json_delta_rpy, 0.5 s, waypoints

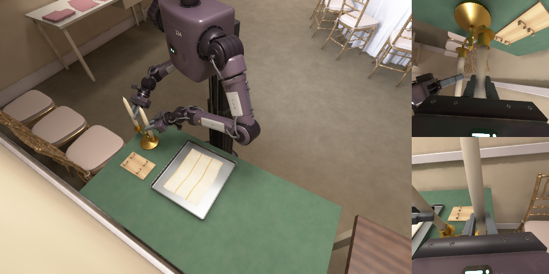R 390 -177 194, 82 39 -43, 43 -90 0, 21. L 359 -50 199, 67 -59 -45, 66 75 1, 21. Base. Camera 515 716 1026, -34 -50 -80, -79 61 -5

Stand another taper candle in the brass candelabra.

{"right": {"position": {"x": -0.3, "y": -0.4, "z": -1.4}, "rotation": {"roll": -0.4, "pitch": -0.3, "yaw": -0.1}, "grip": 0.00}, "left": {"position": {"x": 0.1, "y": -0.2, "z": -4.6}, "rotation": {"roll": -0.5, "pitch": 0.2, "yaw": -0.1}, "grip": 0.00}}
